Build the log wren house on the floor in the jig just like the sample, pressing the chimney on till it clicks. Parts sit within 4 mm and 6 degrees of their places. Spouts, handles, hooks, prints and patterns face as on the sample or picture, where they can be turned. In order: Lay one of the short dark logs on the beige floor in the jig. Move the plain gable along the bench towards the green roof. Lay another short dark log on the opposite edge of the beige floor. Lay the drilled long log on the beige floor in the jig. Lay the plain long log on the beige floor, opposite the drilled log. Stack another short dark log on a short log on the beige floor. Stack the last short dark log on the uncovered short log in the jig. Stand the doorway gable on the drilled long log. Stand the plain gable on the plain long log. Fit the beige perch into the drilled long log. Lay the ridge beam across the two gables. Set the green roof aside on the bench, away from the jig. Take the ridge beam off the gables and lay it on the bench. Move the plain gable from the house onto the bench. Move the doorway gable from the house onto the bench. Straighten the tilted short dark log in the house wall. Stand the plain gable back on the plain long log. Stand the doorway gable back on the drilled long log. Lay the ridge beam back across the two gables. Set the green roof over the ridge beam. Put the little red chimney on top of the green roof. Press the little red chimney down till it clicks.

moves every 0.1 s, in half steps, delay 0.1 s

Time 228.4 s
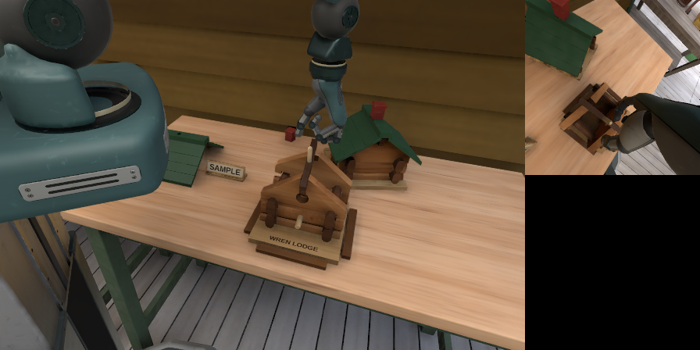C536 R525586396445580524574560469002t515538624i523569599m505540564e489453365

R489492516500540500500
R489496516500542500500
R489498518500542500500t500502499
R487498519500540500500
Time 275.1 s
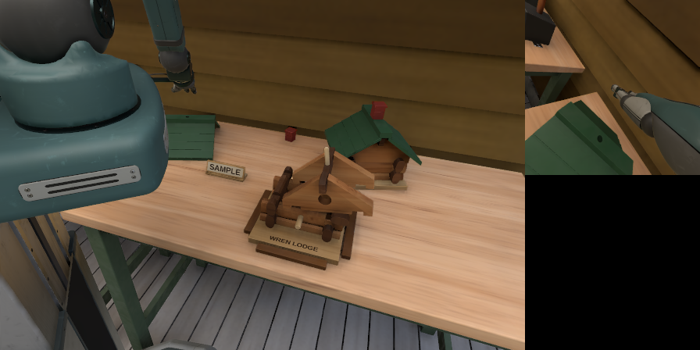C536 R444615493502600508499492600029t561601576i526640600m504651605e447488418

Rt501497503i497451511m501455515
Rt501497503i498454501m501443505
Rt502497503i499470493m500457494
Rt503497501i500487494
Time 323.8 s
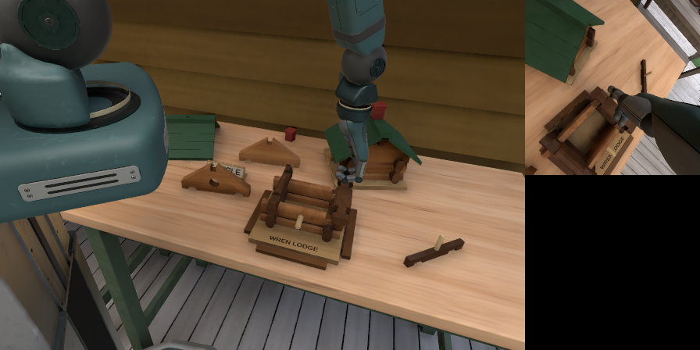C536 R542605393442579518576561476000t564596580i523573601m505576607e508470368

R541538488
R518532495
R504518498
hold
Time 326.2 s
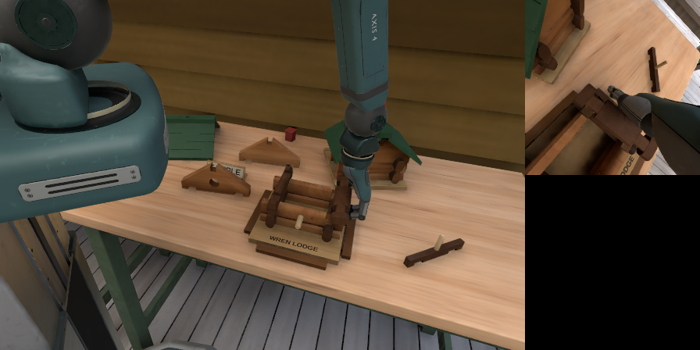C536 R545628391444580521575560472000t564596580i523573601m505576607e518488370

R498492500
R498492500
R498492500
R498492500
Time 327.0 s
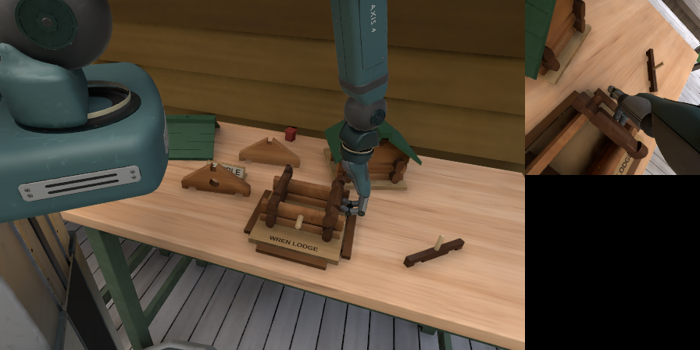C536 R544625391444580521575560472000t564596580i523573601m505576607e517485370

R500492502
R498494500
R498494500
hold
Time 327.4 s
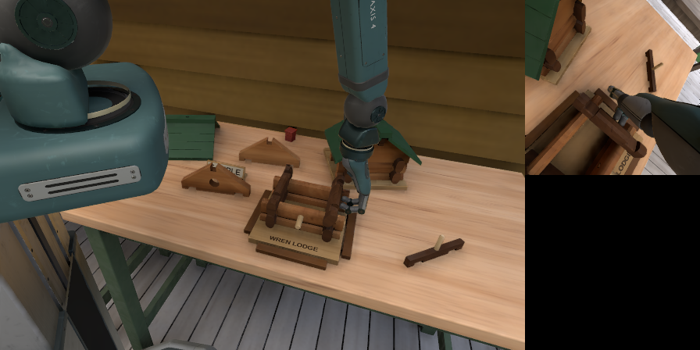C536 R544624391444580521575560472000t564596580i523573601m505576607e517484370

hold
hold
hold
hold
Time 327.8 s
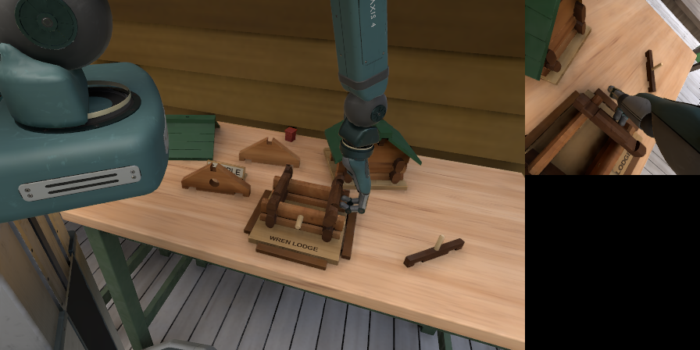C536 R544624391444580521575560472000t564596580i523573601m505576607e516484370

hold
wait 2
R504496498
R510490496
R512486497
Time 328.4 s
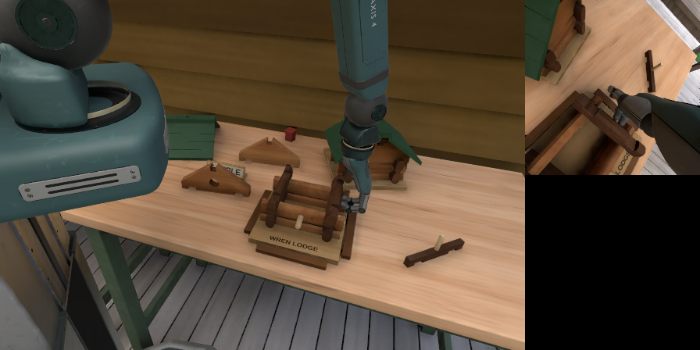C536 R545623391444580521575560472000t564596580i523573601m505576607e516483369

R508486496
R504490498
hold
hold
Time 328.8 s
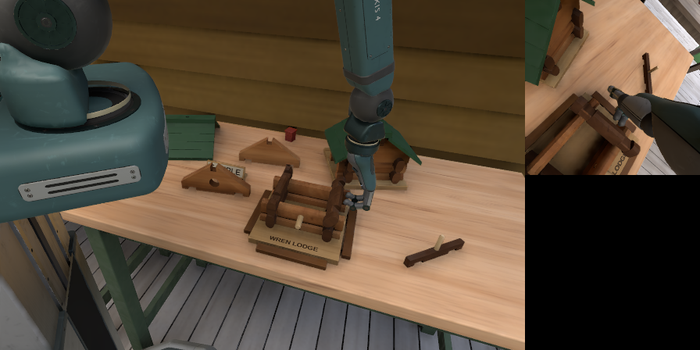C536 R546621390444580521575560472000t564596580i523573601m505576607e516482369

hold
R500492500i500481478m500478476
R500480500i500497498m500496498
R500460500i501497498m500497497
R500448500i501497497m500497496
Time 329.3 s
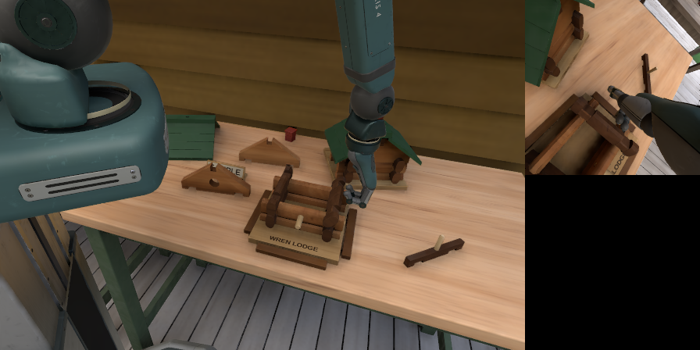C536 R546618390444580521575560472000t564596580i522563594m505564599e514479368

R498444502500504500500t499500500i500495495m500495495
R496448504500510500500i500495494m500494494
R490462508500518502500t498501499i500496494m500495493
R487476511500528502500t496502499i500496494m500495493
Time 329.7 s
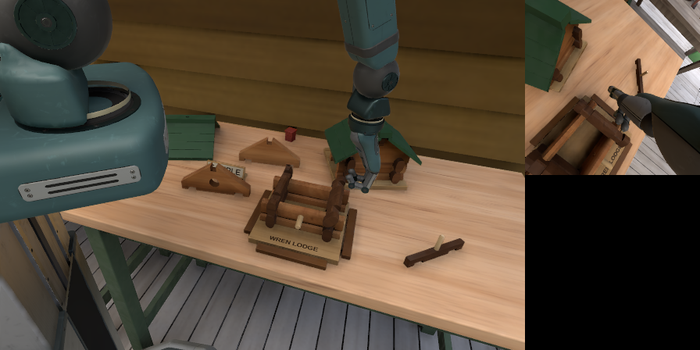C536 R545608391445580523574560470000t563596580i523558589m505560594e510472367

R483488515500534500500t496502499i499497495m500496494
R485494515500536500500t495502499i500497495m500497494
R485498515500538500500t496502499i500498495m500497495
R487498517500540500500t496502499i500498496m500498496
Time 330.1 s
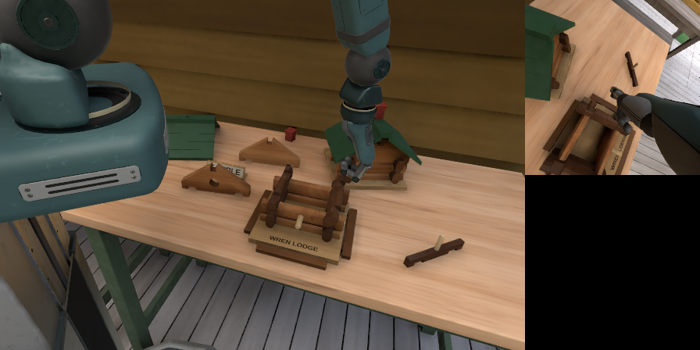C536 R542605394452580536564560452000t558599579i522553580m505554583e507468368

R485498517500540500500t507497501i500500499m500501499
R487498515500538502500
R489498516500538502500i500501501
R491498516500538500500
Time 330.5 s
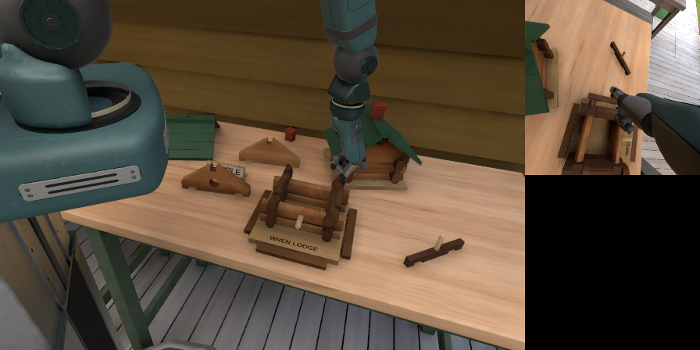C536 R540604398464580548548560436000t563597579i522553578m505554581e504467370

R491500514500540500500
R493502514500540500500
R495502514500538500500
R495504514500538500500
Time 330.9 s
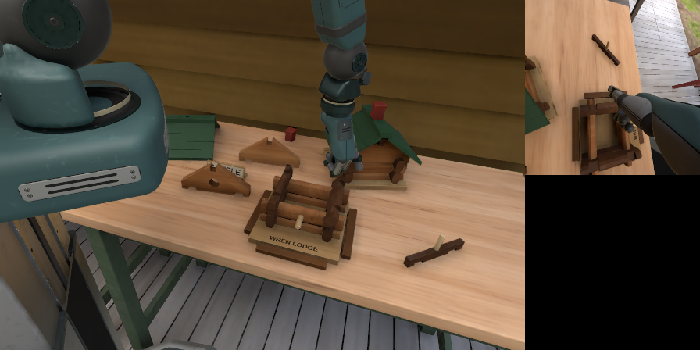C536 R539604401477580556530560426000t564596580i522553578m505554582e503467372

R495508512500538500500
R495512512500540500500
R498516510500540500500
R500522510500536500500
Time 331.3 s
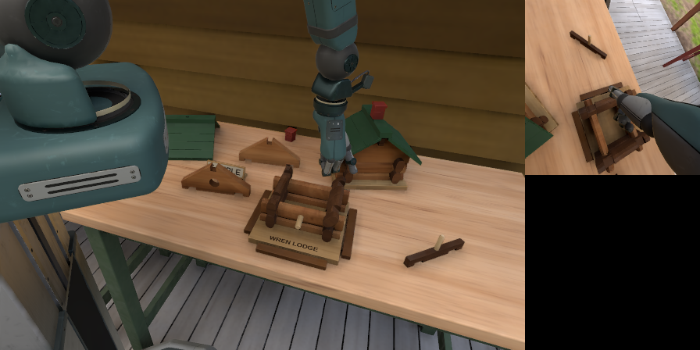C536 R539606404494580560508560421000t564596580i522553578m505554582e502468374

R500534508500530500500
R500542504500524500500
R500540502500516500500
R500532500
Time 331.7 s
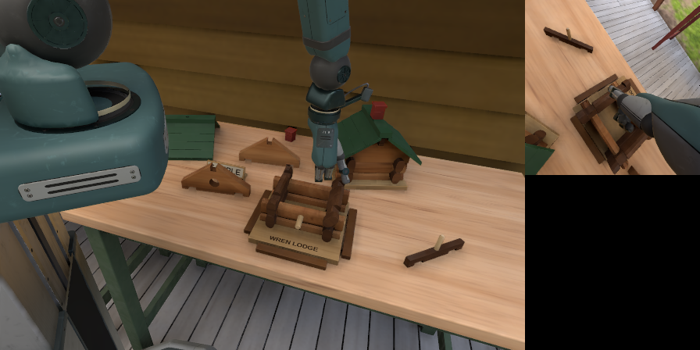C536 R539612406507580560490560421000t564596580i522553578m505554582e504472378

R500516500500502500500
R500504500
R500500500
hold
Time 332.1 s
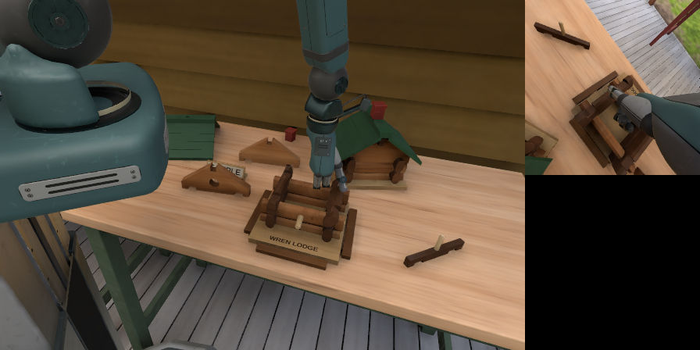C536 R539616406509580559487560421000t564596580i522553578m505554582e506476379

Rt504494502m500491500
Rt501491505
Rt501491505m501491500
Rt503490503m501491499
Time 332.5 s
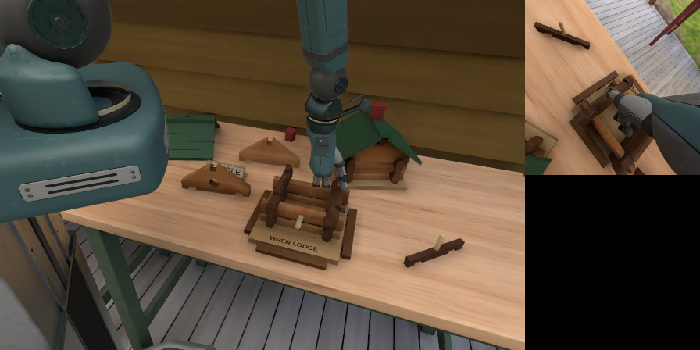C536 R539616406509580559488560421000t565590583i522553578m505546582e506476379

Rt505491501m501491498
Rt506491500m500492499
Rt506492500m500495501
Rt504494500
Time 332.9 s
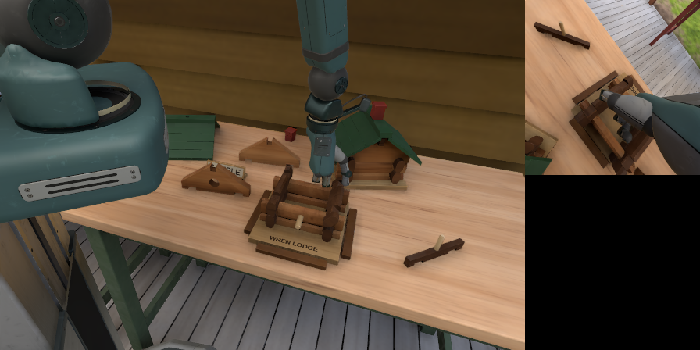C536 R539616406509580559488560421000t570579585i522553578m506535581e506476379

hold
hold
R502508498
R504516498
